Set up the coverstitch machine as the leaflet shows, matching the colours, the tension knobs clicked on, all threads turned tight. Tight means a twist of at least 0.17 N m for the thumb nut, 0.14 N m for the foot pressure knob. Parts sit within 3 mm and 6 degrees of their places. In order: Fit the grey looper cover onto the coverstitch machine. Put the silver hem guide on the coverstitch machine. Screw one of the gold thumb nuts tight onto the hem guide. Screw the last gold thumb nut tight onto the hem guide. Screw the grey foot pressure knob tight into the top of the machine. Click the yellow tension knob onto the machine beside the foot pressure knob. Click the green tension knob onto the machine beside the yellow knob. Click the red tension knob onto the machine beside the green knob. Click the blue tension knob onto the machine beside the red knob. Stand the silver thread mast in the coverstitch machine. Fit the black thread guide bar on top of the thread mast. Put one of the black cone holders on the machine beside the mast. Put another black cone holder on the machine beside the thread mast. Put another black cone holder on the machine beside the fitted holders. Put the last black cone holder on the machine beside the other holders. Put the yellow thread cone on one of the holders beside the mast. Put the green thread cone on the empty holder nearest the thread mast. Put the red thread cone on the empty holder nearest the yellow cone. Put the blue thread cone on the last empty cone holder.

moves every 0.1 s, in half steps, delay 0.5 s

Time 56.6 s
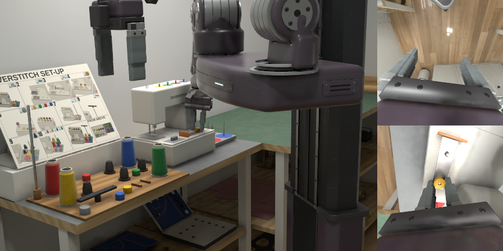C513 R504608712492599507404491527024e513502658 L469525475500600500563500423094e521425487

R503496497499516504500
R503496497499528504500
R503496497499522504500
R503496499499510502500
hold
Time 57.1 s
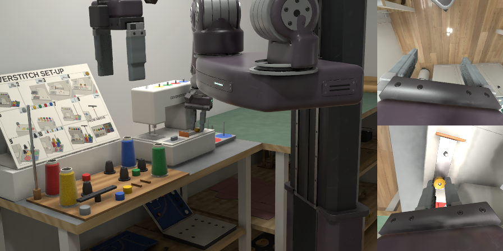C513 R504608712492599507404491527024e514502658 L469525475500600500563500423094e521425487

hold
R504496500499514502500
R504496500499528504500
R505496498499524504500
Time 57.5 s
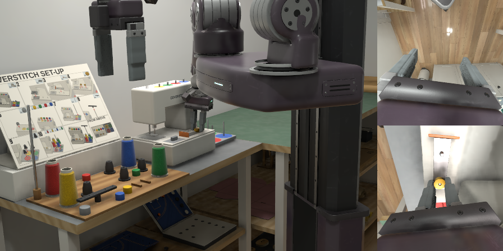C513 R504608711492599506409490541023e514502658 L469525475500600500563500423094e521425487

hold
hold
R503496497499510502500
R503496497499518502500
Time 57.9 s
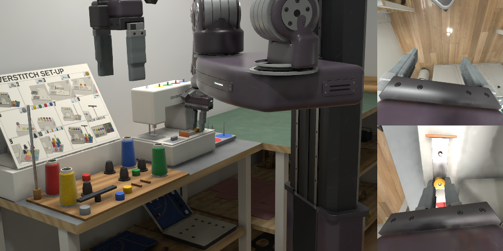C513 R504608711492599506414490549023e514502658 L469525475500600500563500423094e521425487

R503496497499516502500
hold
hold
R503496499499502502510
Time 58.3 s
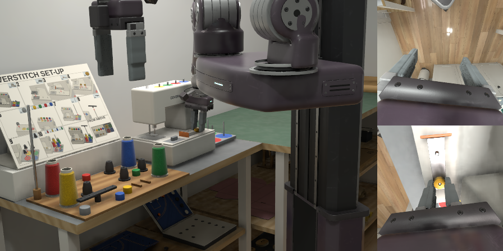C513 R505608711492599506417490554023e514501658 L469525475500600500563500423094e521425487

R503496499499502502509
hold
hold
hold
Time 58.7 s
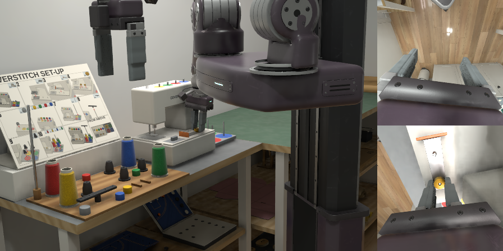C513 R505608711492599506420490559023e514501658 L469525475500600500563500423094e521425487

hold
R501498498
hold
hold
